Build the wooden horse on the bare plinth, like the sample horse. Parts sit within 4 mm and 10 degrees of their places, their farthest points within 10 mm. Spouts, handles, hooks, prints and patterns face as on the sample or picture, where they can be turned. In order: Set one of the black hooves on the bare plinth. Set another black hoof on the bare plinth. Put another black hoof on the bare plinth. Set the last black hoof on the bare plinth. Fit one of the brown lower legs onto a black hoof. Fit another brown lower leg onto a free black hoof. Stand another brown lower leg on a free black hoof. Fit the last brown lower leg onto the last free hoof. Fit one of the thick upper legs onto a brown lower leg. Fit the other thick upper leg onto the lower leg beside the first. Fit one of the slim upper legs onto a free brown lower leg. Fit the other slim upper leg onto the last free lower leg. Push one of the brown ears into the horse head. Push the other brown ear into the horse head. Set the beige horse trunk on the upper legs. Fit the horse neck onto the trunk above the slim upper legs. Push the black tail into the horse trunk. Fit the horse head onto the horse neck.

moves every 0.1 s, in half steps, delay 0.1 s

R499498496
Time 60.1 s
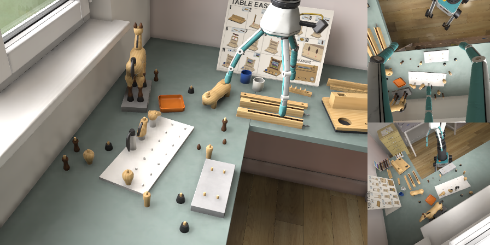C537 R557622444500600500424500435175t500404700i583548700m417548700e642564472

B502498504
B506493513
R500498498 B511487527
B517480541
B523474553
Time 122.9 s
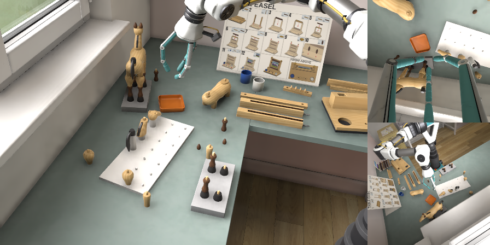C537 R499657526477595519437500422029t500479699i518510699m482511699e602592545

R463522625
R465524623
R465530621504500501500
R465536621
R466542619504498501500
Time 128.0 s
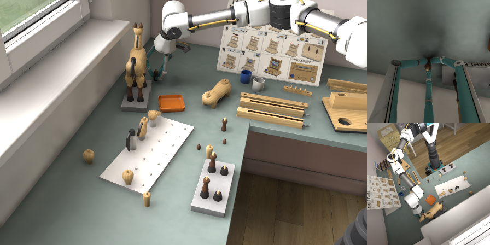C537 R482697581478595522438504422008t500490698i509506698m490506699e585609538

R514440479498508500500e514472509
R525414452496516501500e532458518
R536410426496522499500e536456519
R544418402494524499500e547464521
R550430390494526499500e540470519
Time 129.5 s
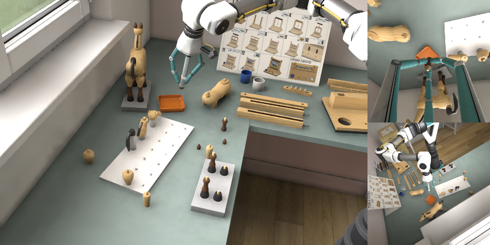C537 R510669520489597522408499461008t500490698i509506698m491506698e599594544

R554496369495528497500t500514495m520487490
R554498369495528497500e457488480
R554502369498528498500e453486477
R554502371498526498500e448484472
R554506371498526498500
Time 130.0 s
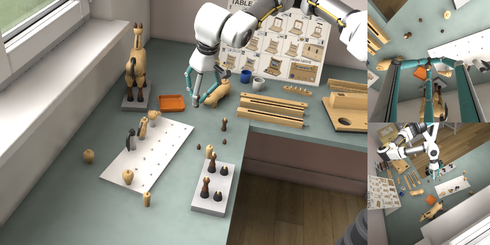C537 R521669492494597522402499480008t500490698i509505698m491506698e589592539

R552510370498526498500
R552516370498528498500
R552520372498528498500
R551526374498528498500e423502442
R550534380498526498500
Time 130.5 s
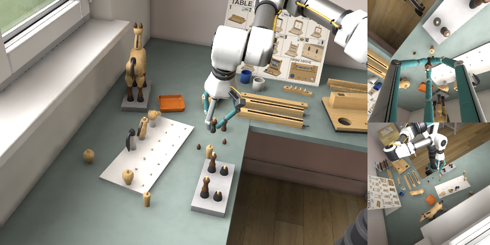C537 R533673464499598521400499500008t500490698i509505698m491506698e573591528

R540546403500522498500
R529552431500518498500
R515540462500512500500
R507520484498506500500
hold
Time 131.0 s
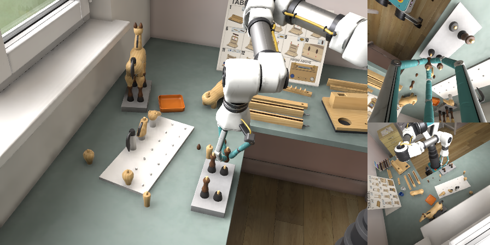C537 R540682448503598521401500514008t500490698i509505698m491506698e562595519

hold
R502498498
hold
hold
R500500498
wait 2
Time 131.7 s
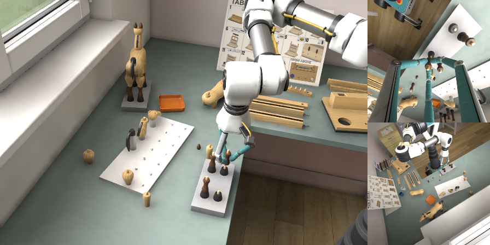C537 R540683448503598520401500514008t500490698i509505698m491506698e563595519

hold
R500500498496500501500
R498504498491500504500
R498508498
R500512500
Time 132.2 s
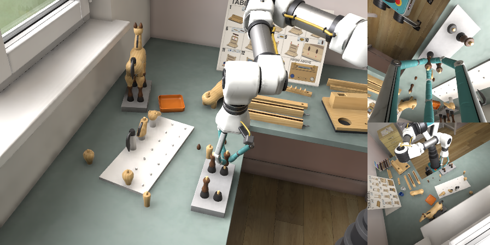C537 R539684448502599517401499514008t500490698i509505698m491506698e565597522

R502514498
R502516498
R502516498500500500500
R502518500
R502518500
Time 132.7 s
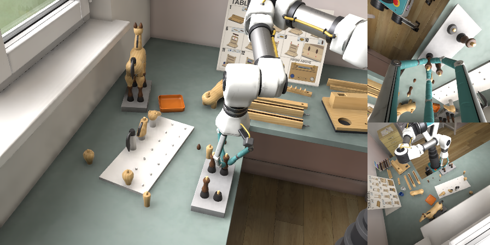C537 R539686447501599516401499514008t500490698i509505698m491505698e565599522

R502516500
R502512500
hold
hold
R502502500
R502496500
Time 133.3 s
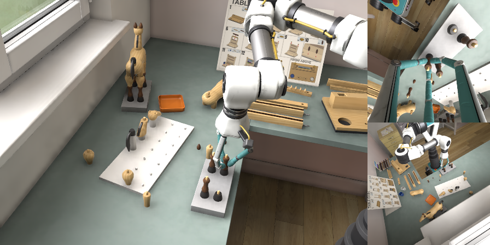C537 R539687447501599516401499514008t500490698i508505698m490505698e565599522

R502496498
R504496497
hold
hold
hold
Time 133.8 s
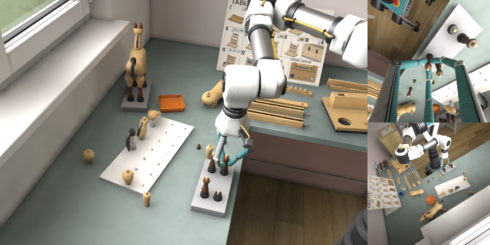C537 R539687447502599516401499514008t500490698i509505698m490505698e565599522

R502496498t500510497i485491494m515490494
R502490498t500503499i495497498m505496498
R501466496t500499500i501500500m499500500
R501440496t500499500i501501500m499501500e509460504
R501428506498500500500t500498500i501501500m498501500
R503432526t500499499i500500499m500500499
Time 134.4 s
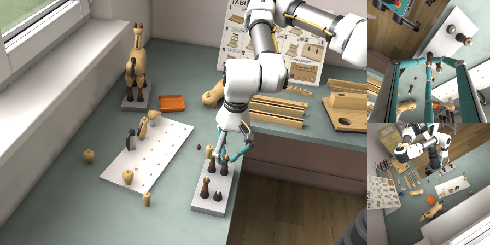C537 R539679447501599516401499514014t500487699i511507699m488507699e566594522

R508448562496500499500t500494500i505503500m495503500
R510460594494498499500t500493501i507504501
R513468618492498502500t500494501m495503501
R515474628492498502500
R515484630492498502500e644514578
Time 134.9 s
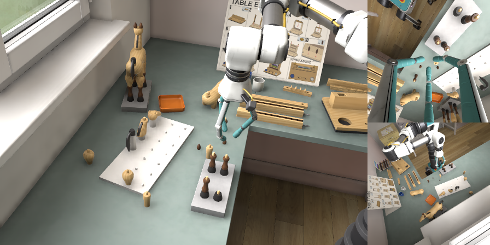C537 R541671467501599510401499513028t500480699i518510699m482510699e587592538

R513490630492498500500t500499500
R511502628492498502500
R512516626494498501500i501500500
R513538618494498501500
R512558606494498501500
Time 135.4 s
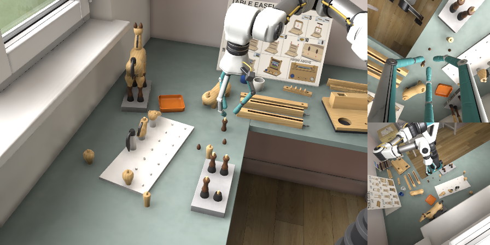C537 R543672494500600504401500512029t500479699i518510700m482510699e615598549

R509572576494498501500
R504574544496498501500
R501552516498500500500
hold
hold
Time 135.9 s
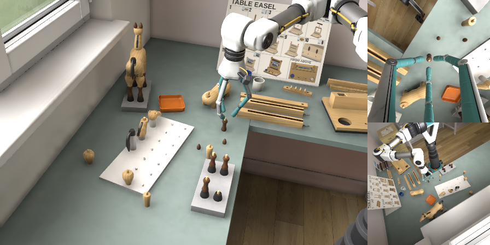C537 R544686505500600500401500511029t500479699i519510700m482510699e623603550

hold
hold
hold
R500514498
R500532498e502504502
R500548498
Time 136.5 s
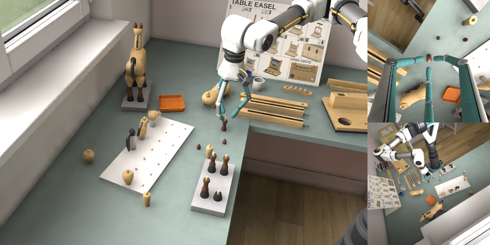C537 R544688505500600500401500511029t500479699i519510700m482510699e623604550

R500548498
R500540498
R502530498
R502516498
hold
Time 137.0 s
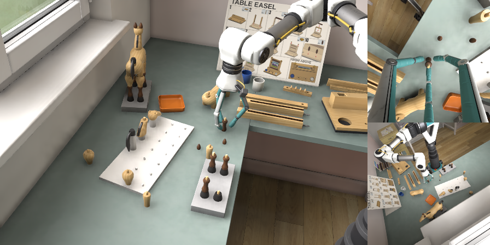C537 R544697505500600500401500511029t500479699i519510700m482510699e621606550

hold
R502498498
hold
Rt500502500i497499500m502499500
Rt500507500i492496500m507496500
Rt500511500i490494500m510495500
Rt500501500i497498499m502499499
Rt500507498i490494497m509495497
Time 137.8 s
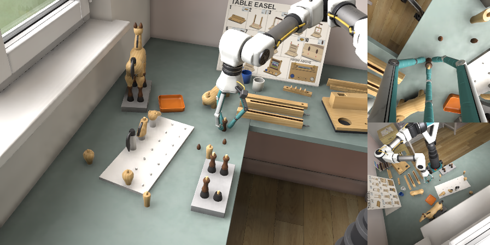C537 R544697505500600500401500511013t500487699i511506700m489506699e621606550

Rt500513495i483490492m517490493
Rt500519494i478488491m522487491
Rt500517494
Rt500516494
Ri480488491
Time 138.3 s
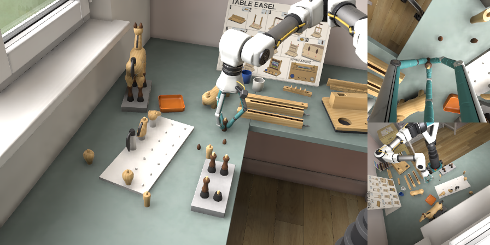C537 R544697505500600500401500511008t500488698i508505698m491506698e621606550

hold
hold
R499478486
R498456468
R491436434
R490432406e443476491
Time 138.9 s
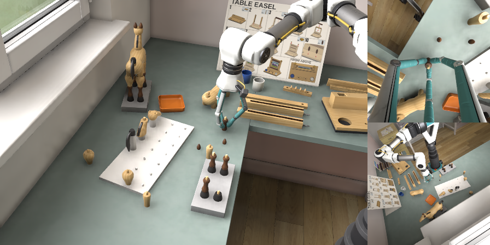C537 R543693502500600500401500511008t500488698i508505698m491506698e619605550

R486430387e424470484
R484432377e413466480
R485436372e402466470
R485442370e397468463
R485446369498500500500e397466455
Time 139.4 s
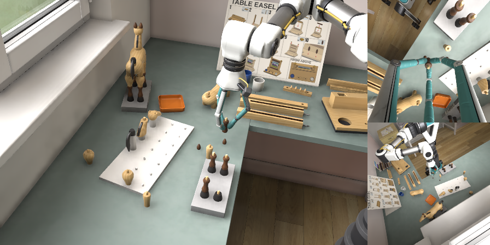C537 R540679478500600501401500511008t500488698i508505698m492506698e598597544

R484450367
R484456365
R483464363
R483476363e394476419
R485490362e396484408
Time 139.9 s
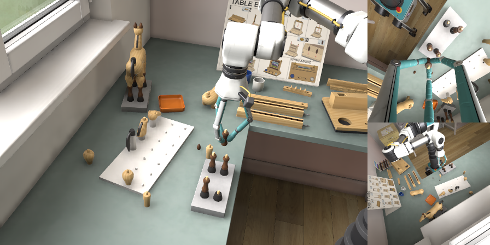C537 R536669449499600500401499511008t500488698i508505698m492506698e573591529

R485518370e407500412
R486546385
R490570418
R495576452
R500556482
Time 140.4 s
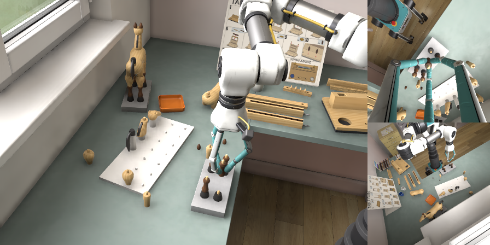C537 R533677425500600500401500511008t500488698i508505698m492506698e557595512

R503528493
R502506498t500515495m520486491
R502500498500500502500
hold
hold
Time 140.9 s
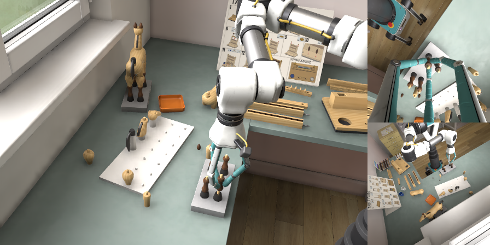C537 R533683423499600500401499511008t500488698i508505698m491505698e556597511

R500502498502500500500
R500506498
R500510498504500499500
R500512498
R500514498
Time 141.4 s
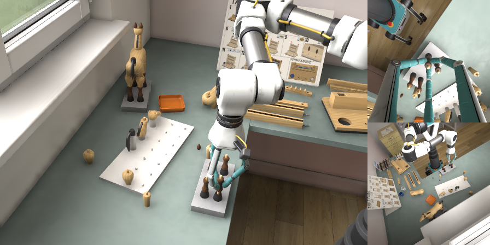C537 R533684424499600501401499511008t500488698i508505698m491505698e555598510

R500516498
R502518498
R502520498
R502520498
R502516500
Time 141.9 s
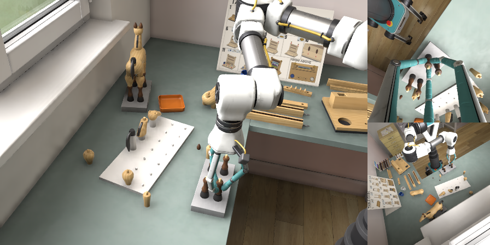C537 R533687423499600502401499511008t500488698i508505698m491505698e555600510

R502512500i480490491m521488490
hold
hold
R504504499
R504496501
R504494501
